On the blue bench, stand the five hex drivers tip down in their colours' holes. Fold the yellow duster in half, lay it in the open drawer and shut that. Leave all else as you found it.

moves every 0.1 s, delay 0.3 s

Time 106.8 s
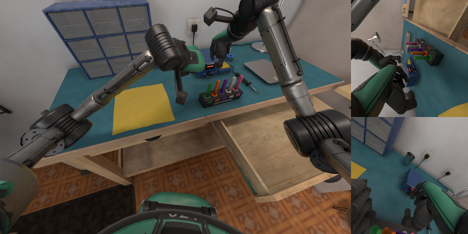C553 R534560369500600500490500600016t518525607i517568608m506543574r490540566l479539559e577559286 L504564349474579556410501457013t518473607i517433607m506456574r490460566l478461559e425566293 E505544

L465499505486477489500
L464500505487477488500
L463499504489478486500
L464500504491479486500
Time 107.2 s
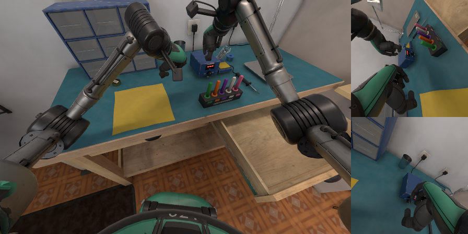C553 R530560375500600501495499600016t518525607i517568608m506543574r490540566l479539559e572555289 L489564350474592528430501429013t518473607i517433607m506456574r490460566l478461559e422567291 E505544

L467500503492480487500
L472500502494483489500e487504492
L477500502496486490500
R500499500 L482500502497489492500
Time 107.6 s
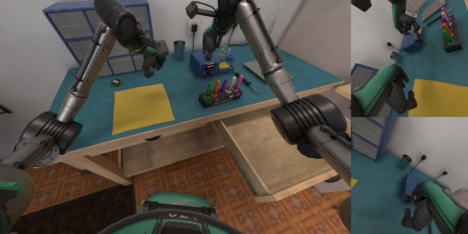C553 R530560375500600501495499600016t518525607i517568608m506543574r490540566l479539559e572556289 L476565351486599509453502412013t518473607i517433607m506456574r490460566l478461559e417570287 E505544

L486499501498492494500
L492500500
hold
hold
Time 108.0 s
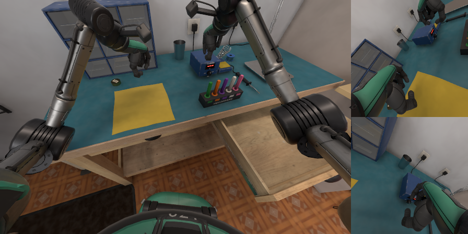C553 R530559374500600501495499600016t518525607i517568608m506543574r490540566l479539559e572555289 L467564352500600502472502404013t518473607i517433607m506456574r490460566l478461559e413571284 E505544

L501499500500499500500
hold
hold
Li500500501
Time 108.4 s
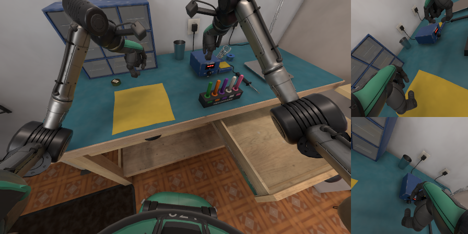C553 R530559374500600501495499600016t518525607i517568608m506543574r490540566l479539559e572555289 L466564352500600502473502404013t518473607i517433607m506456574r490460566l478461559e412571283 E505544

Lt500502504i500496506m500500504
Lt500512513i500485515m499496521
Lt500525517i502472516m499475542
Lt499533512i503471510m500452544
Lt500526504i503480502m501443528
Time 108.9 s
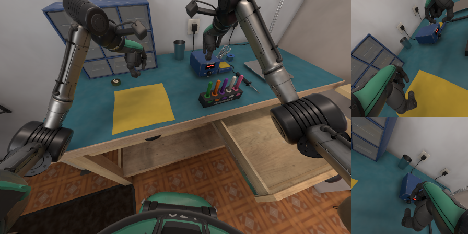C553 R530559374500600501495499600016t518525607i517568608m506543574r490540566l479539559e572555289 L466564352501600501474502404026t518480616i517422620m505456589r490460566l478461559e412571284 E505544

Lt498514499i505491499m501465510
Lt498506498i504496499m501481500
hold
hold
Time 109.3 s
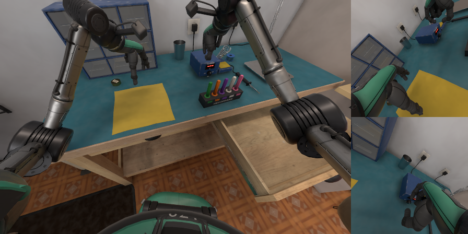C553 R530559374500600501495499600016t518525607i517568608m506543574r490540566l479539559e572555289 L466564352501600501474502404096t516510624i522396625m506399627r490460566l478461559e412571284 E505544

Rt500498504i499504506m499500504
Rt500489513i500515515m499502520
Rt500476517i502528517m498522542
Rt500469512i505529509m500555544
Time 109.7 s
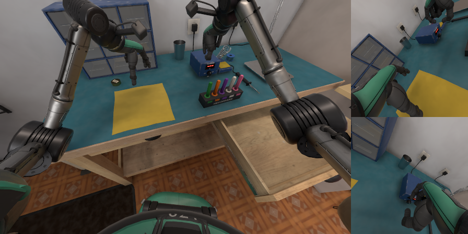C553 R530559374500600501495499600019t518524609i517571612m506543577r490540566l479539559e572555289 L466564352501600501474502404096t515512623i524394624m506394625r490460566l478461559e412571284 E505544

Rt499475503i506520501m501553528
Rt498486499i505508499m502540508
Ri503503499m501518500
hold
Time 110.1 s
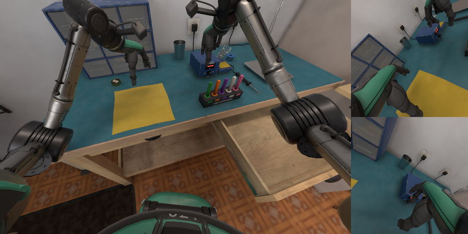C553 R530559374500600501495499600087t517494624i521603625m505589625r490540566l479539559e572555289 L466564352501600501474502404096t515513623i524394624m506394625r490460566l478461559e412571284 E505544

Rm500503500
B499500502
B495498511
B488494527
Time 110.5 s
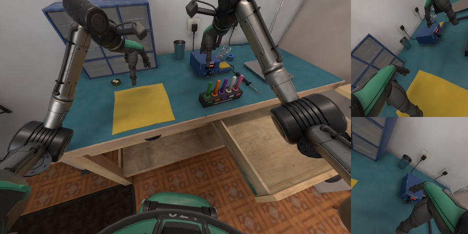C553 R530559374500600501495499600096t516488623i524602626m506606625r490540566l479539559e572555289 L466564352501600501474502404096t515513623i524394624m506394625r490460566l478461559e412571284 E505544

B480490543
B474487556
B470485564
L500499498 B469484569
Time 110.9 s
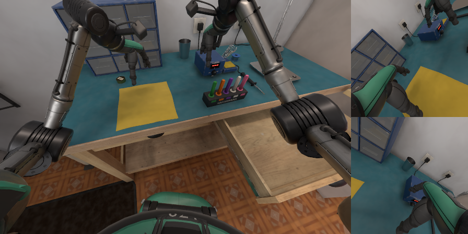C553 R530560374500600501495499600096t516488623i523602626m506607625r490540566l479539559e572555288 L466565352501600501474501403096t515512623i524394624m506394625r490460566l478461559e413571283 E505544

B469485568
B472486562
B476488552
B482492539
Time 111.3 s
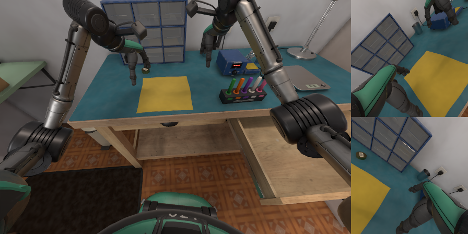C553 R530559375500600501495499600096t516488623i524602626m506607625r490540566l479539559e572555289 L466564352501600502474502404096t515513623i524394624m506394625r490460566l478461559e412571284 E505544

B490496522
hold
hold
hold
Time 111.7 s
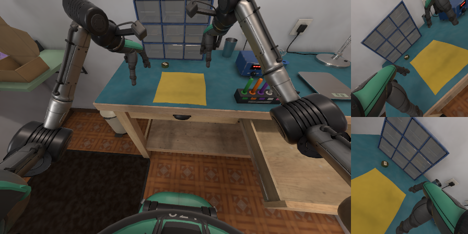C553 R530559375500600502495498600096t516488623i524602626m506607625r490540566l479539559e572555290 L466564352501600502474502404096t515513623i524394624m506394625r490460566l478461559e412571285 E505544

hold
hold
hold
hold
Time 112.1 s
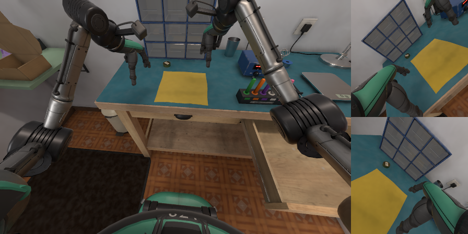C553 R530559374500600501495499600096t516488623i524602626m506607625r490540566l479539559e572555289 L466564352501600501474502404096t515513623i524394624m506394625r490460566l478461559e412571284 E505544

hold
hold
hold
hold
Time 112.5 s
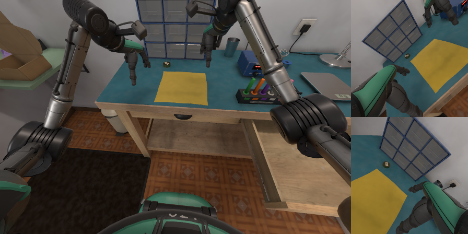C553 R530559374500600501495499600096t516488623i524602626m506607625r490540566l479539559e572555289 L466564352501600501474501404096t515513623i524394624m506394625r490460566l478461559e412571283 E505544

hold
hold
hold
hold
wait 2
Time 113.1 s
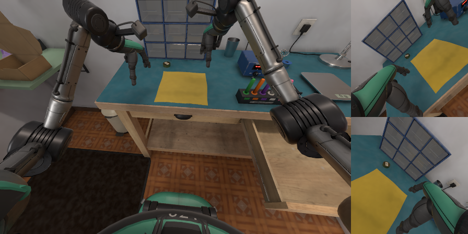C553 R530559374500600501495499600096t516488623i524602626m506607625r490540566l479539559e572555289 L466564352501600501474502404096t515513623i524394624m506394625r490460566l478461559e412571283 E505544

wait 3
R500509499t499501500i500502500m500499500 L505505507t500495502i500501501m500501500
R501519499t499506501i500496500m500493500 L511511516t500487502i500507501m500507500
R502529500t500511501i500490500m500488500 L516517525t500484502i500512501m500512500
R501533500t500514501i500489500m500488500 L520521531t500488500i500513500m500512500
R501534499t500506501i500497500m500489500 L523523535500500500500t500498500i500504500m500510500
R501531499t500505500i500497500m500495500 L523524536t500499500i500504500m500505500
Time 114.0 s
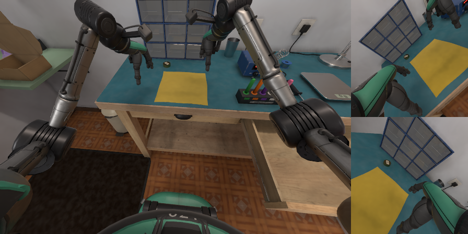C553 R530566374500600501495499600089t515494624i523597626m506600625r490540566l479539559e573559287 L470569358501600501474501404084t515501625i524402626m506401625r490460566l478461559e416571286 E505544

R501525499t500501500i500500499m500501500 L521522532t500496500i500502500m500501500
R500519499t500504500i500498500m500501500r500500498l500500499 L518519527t500493500i500504500r500499498l501500498
R500510499t500501500i500499500m500498500r499500500l500500501 L514514521t500502500i501500500m500501500r499500500l501500500
Rt500503500i500498500r499500500l500499500 L510511516t500502500i501500500r500500501
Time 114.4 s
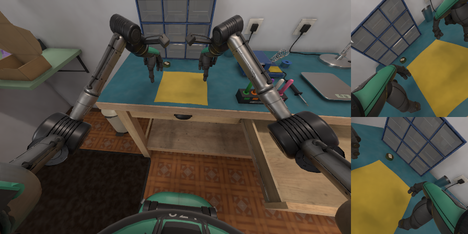C553 R530580374500600501495499600073t515503625i523591625m506592625r490540566l479539559e574566284 L480580373500600500474500404070t515495625i524410625m506409625r490460566l478461559e426570290 E505544

R500499500t500500499m500498500r500500501l500500501 L506505508i500499500l500500501
Rt500502500m500499500 Li499500500
Rt500499500 L500500500
hold
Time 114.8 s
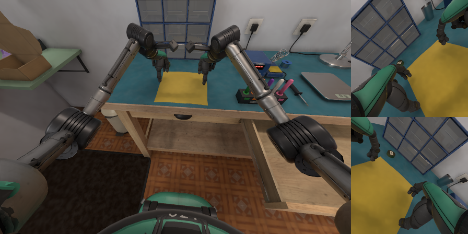C553 R531582374500600501495499600069t515505625i523589625m506589625r490540566l479539559e574567283 L484584379500600501474501404070t515496625i524410625m506410625r490460566l479461559e431569292 E505544

hold
hold
R500510500 L502509501
R501520500 L505519501
R501523500 L506523501
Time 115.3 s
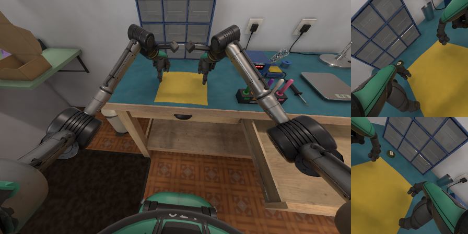C553 R530582374500600501495499600070t515505625i523589625m506589625r490540566l479539560e574567283 L484584379500600501474501404070t515495625i523410625m506410625r490460566l479461560e431569292 E505544

R501520500 L505519501500501500500
R500515500 L503515501
R500511499 L501511500
R500508499 L500509500
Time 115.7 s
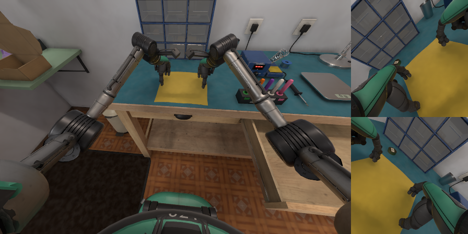C553 R531589374500600501495499600070t515505625i523589625m506589625r490540566l479539560e574571281 L486591380500600501474501404070t515495625i523410625m506410625r490460566l479461560e432572291 E505544

R500507500 L500508500
R500505500
Rm500501500
hold
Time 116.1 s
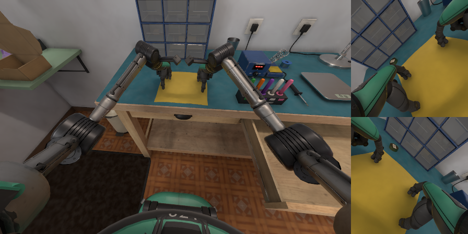C553 R531594375500600501495499600070t515504624i523589625m506589625r490540566l479539560e575572280 L486596380500600501473501404070t515496625i523410625m506410625r490460566l479461560e432573290 E505544

hold
R500504500m501501500 Lt501501499
R500503500t500502500i500497500m501497500 Lt501499500i500503500m500503500
Rt500505500i500495500m500495500 Lt500496500i500505500m500505500
Ri500495500 Lt500494500m500505500
Ri500495500m500495500 Li500505500m500505500
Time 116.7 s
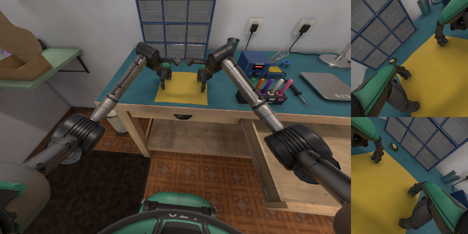C553 R531594375500600501496499600069t515504624i523588625m506589625r490540566l479539560e574572280 L486596380500600501473501404069t515496624i523411625m506411625r490460566l479461560e433573290 E505544

Rt500505500i500495500m500495500 Li500505500m500505500
Ri500495500m500495500 Lt501494500i500505500m500505500
Rt500505500i500495500m500495500 Li500505500m500505500
Rt500506500i500495500m500495500 Lt501498500i500505500m500505500
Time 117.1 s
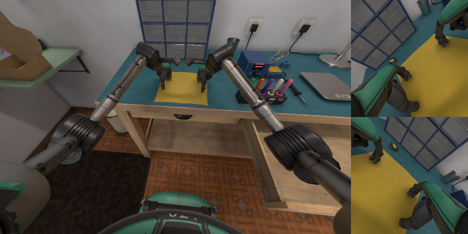C553 R531594375500600501495499600062t515505624i523581625m506585625r490540566l479539560e574572280 L486596380500600501473501404061t514494624i523418625m506418626r490460566l479461560e433573291 E505544

Ri500495500m500495500 Li500505500m500505500
Ri500495500m500495500 Li500505500m500506500
Rt501506500i500495500m500495500 Li500505500m500506500
R501503500i500495500m500495500 Li500505500m500506500
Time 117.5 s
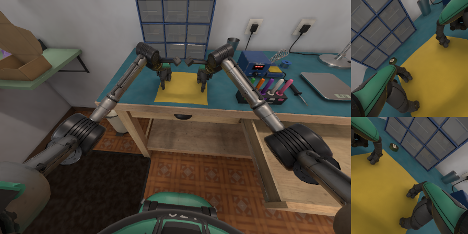C553 R531594375500600501495499600057t514507624i523575625m506582625r490540566l479539560e574572280 L486596380500600501473501404056t514494624i523424625m506422626r490460566l479461560e433573290 E505544

Rt501506500i500495500m500495500 Li500505500m500506500
Rt500506500i500495500m500494500 Li500505500m500506499
Rt500507500i500495500 Li500505500m500507499
Ri500495500m500494499 Li500505500m500507499
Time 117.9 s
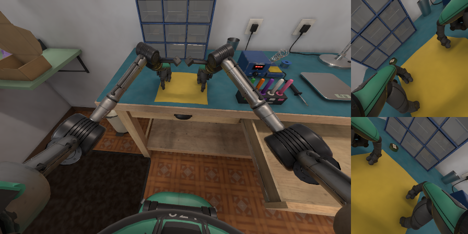C553 R531594375500600502495498600050t515509624i523568625m507580626r490540566l479539560e575572280 L486596380500600501473501404050t515494624i523431625m506427626r490460566l479461560e432573290 E505544

Rt500506500i500495500m500494499 Li500505500m500505500
Rt500506500i500495500m500494500 Li500506500m500505500
Rt500506500i500495500m500495500 Li500506499m500505500
Rt500507500i500494500m500495500 Li500507499m500505500
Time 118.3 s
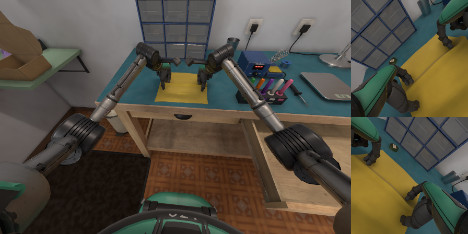C553 R531594375500600501495499600042t515512624i523563625m507574625r490540566l479539560e575572280 L486596380500600501473501404044t515493624i523435626m506434625r490460566l479461560e433573290 E505544

Rt500507500i500493500m500495500 Li500507499m500505500
Rt500506500i500496499m500495500 Li500505500m500505500
Rt500506500i500498499m500495500 Li500505500m500505500
Rt500506500m500495500 Li500506500m500505500
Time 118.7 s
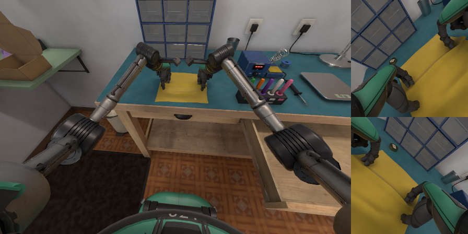C553 R531594375499600502496498600030t515519624i524560627m507567625r490540566l479539560e575572280 L486596380500600501473501404037t515493624i524442625m506441625r490460566l479461560e432573290 E505544

Rt500506500m500495500 Li500507500m500506500
Rt501507500m500495500 Li500507499m500506500
Rt501508500m500495500 Li499508498m500506500
Rt501506500m500495500 Lt500495500i499505498
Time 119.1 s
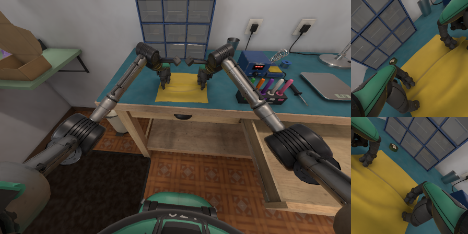C553 R531594375500600501495499600023t514522625i524559626m507561625r490540566l479539560e575572280 L486596380500600502473502404031t515493624i525446627m506447626r490460566l479461560e432573290 E505544

Rt501503500m500495500 Lt501482499i498506498m499506497r500500499l500500499
Rt501503499m500494500 Lt501471496i497510496m499511493r500500497l500500497
Rm500494500 Lt502466492i496511494m498515491l501500497
Rm500494499 Lt502472493i497508496r500500497
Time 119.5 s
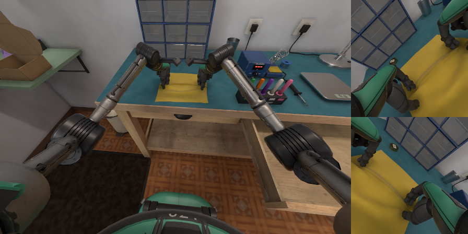C553 R531594374500600501495499600019t514523625i524558626m507556626r490540566l479539560e574572280 L486596380500600502473502404019t515487624i523455624m506451626r490460566l479461559e432574290 E505544

Rt501510498i499496499m499497498 Lt502478494m499506498r500500497l501499498
Rt501520495i498491497m499493495r500501498l500500498 Lt502478493l500500498
Rt502528491i497487495m498489493r500500497 Lt502477492i497509495r500500497l500500498
Rt502525490i498489495m499489494r500500497l501500497 Lm499505497r500500497l500500498
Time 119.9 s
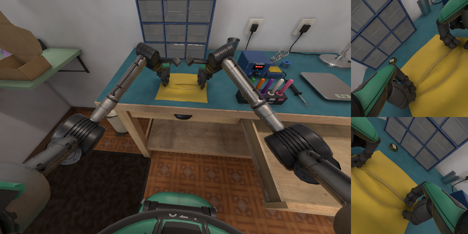C553 R531594375500600502495498600010t516529624i523556625m506552625r490540566l479539560e575572280 L486596380500600501473501404000t516471623i521457623m505461621r491460562l479460556e432574290 E505544

Rt502519492i499491496m499490495r500500497 Ll500499498
Ri499492497r500500497l501501498 Lt502477492i496509495r499499497l500499498
Rt501516493i498491497m498491496r500500497l501500498 Ll500499498
Rt501517493m498491496r500500497l500500498
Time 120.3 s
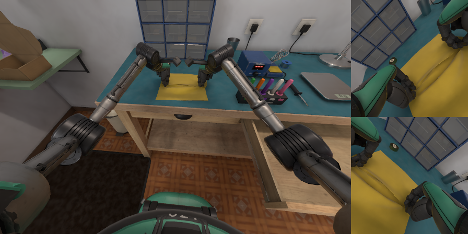C553 R531594374500600501495499600000t517543621i523550623m507546622r490540563l479539557e575572280 L486596380500600501473501404000t516470623i523457623m505461621r491460559l479460553e432574290 E505544

Ri497489496m498490496l500500498 Li496508496r500499499l500499499
Rt502517493m500492496r500501497l500500498
Rt502518492i497488495m500492496l500501498 Li496509495r500498499
Ri497488495l500501498 Lt502478492i498511494
